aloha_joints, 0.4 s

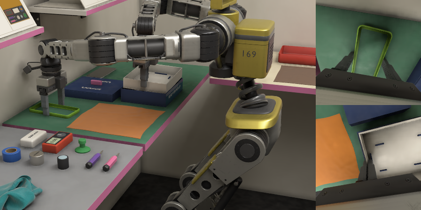R joints 99 3 -96 108 95 -85 105, 301 54 77, 4 -4 -100, -1 -100 4, 2. L joints 89 32 -100 63 -86 81 -154, 566 233 15, 0 0 -100, -9 -100 0, 80. Torso joints 323. Base. Camera -311 1713 639, 30 -89 -34, -95 -32 0
[1.554, 0.556, -1.739, 1.101, -1.500, 1.410, -2.696, 0.73, 1.726, 0.053, -1.668, 1.892, 1.662, -1.492, 1.832, 0.02, 0.323, 0.000, 0.000, 0.000]

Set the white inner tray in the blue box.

[1.554, 0.555, -1.739, 1.099, -1.500, 1.410, -2.697, 0.70, 1.689, 0.094, -1.666, 1.894, 1.662, -1.458, 1.794, 0.03, 0.323, 0.000, 0.000, 0.000]
